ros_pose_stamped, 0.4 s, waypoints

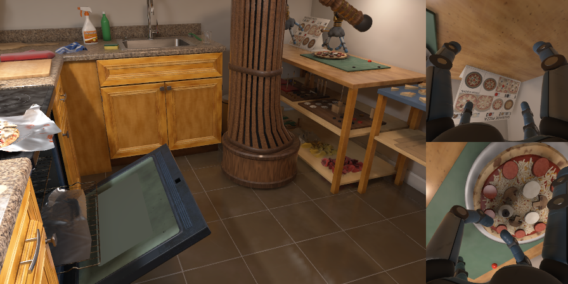R 688 -123 873, 1 0 -100, 91 -40 1, 27, tips 0 -23 163, 144 0 160, 0 23 163, -146 0 158. L 687 303 946, 58 10 -81, -68 60 -42, 195, tips 0 110 179, 110 0 179, 0 -110 179, -110 0 179. Base. Camera -1848 -1467 1353, 61 66 -43, 74 -68 0
right_pose: {position: {x: 0.6876, y: -0.1229, z: 0.8730}, orientation: {x: 0.838, y: 0.545, z: 0.002, w: 0.003}}
right_gripper: {position: 0.0273}
right_thumb: {thumb_x: 0.0000, thumb_y: -0.0234, thumb_z: 0.1627}
right_index: {index_x: 0.1436, index_y: -0.0002, index_z: 0.1598}
right_middle: {middle_x: 0.0003, middle_y: 0.0235, middle_z: 0.1628}
right_ring: {ring_x: -0.1459, ring_y: 0.0000, ring_z: 0.1577}
left_pose: {position: {x: 0.6871, y: 0.3028, z: 0.9456}, orientation: {x: -0.438, y: 0.844, z: -0.094, w: 0.294}}
left_gripper: {position: 0.1954}
left_thumb: {thumb_x: 0.0000, thumb_y: 0.1098, thumb_z: 0.1788}
left_index: {index_x: 0.1097, index_y: 0.0000, index_z: 0.1789}
left_middle: {middle_x: 0.0000, middle_y: -0.1097, middle_z: 0.1788}
left_ring: {ring_x: -0.1098, ring_y: 0.0000, ring_z: 0.1788}
base: {forward: 0.0000, left: 0.0000, turn_left: 0.000}

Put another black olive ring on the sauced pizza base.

right_pose: {position: {x: 0.6071, y: -0.2403, z: 0.8850}, orientation: {x: 0.801, y: 0.599, z: 0.002, w: 0.001}}
right_gripper: {position: 0.0278}
right_thumb: {thumb_x: 0.0000, thumb_y: -0.0236, thumb_z: 0.1627}
right_index: {index_x: 0.1460, index_y: -0.0002, index_z: 0.1575}
right_middle: {middle_x: 0.0003, middle_y: 0.0239, middle_z: 0.1629}
right_ring: {ring_x: -0.1459, ring_y: 0.0000, ring_z: 0.1579}
left_pose: {position: {x: 0.6864, y: 0.3017, z: 0.9463}, orientation: {x: -0.438, y: 0.844, z: -0.092, w: 0.295}}
base: {forward: 0.0000, left: 0.0000, turn_left: 0.001}
